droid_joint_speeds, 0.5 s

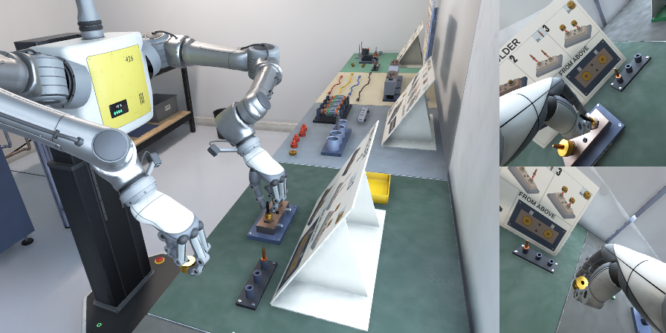R joints 101 89 -121 107 -113 34 -121, 580 -416 142, 0 0 -100, 100 -8 0, 20, tips 16 32 133, 26 69 135, 6 69 135, -11 47 60. L joints 82 24 -79 87 -131 68 -107, 617 -105 81, 0 0 -100, -97 26 0, 6, tips 16 -35 134, 17 -67 135, 7 -47 80, -10 -44 72. Torso joints 709. Base. Camera 926 -837 589, -39 81 -44, 91 40 -7

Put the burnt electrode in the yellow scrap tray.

[0.00, 0.00, 0.00, 0.00, 0.00, 0.00, 0.00, 0.95, -0.002, 0.000, 0.002, 0.000, 0.000, 0.000, 0.000, 0.000, 0.000, 0.000, 0.000, 0.000, 0.00, 0.00, 0.00, 0.00, 0.00, 0.00, 0.00, 1.00, 0.001, -0.011, 0.000, 0.002, 0.014, 0.000, 0.000, 0.000, 0.000, 0.000, 0.000, 0.000, 0.000, 0.000, 0.000, 0.000]
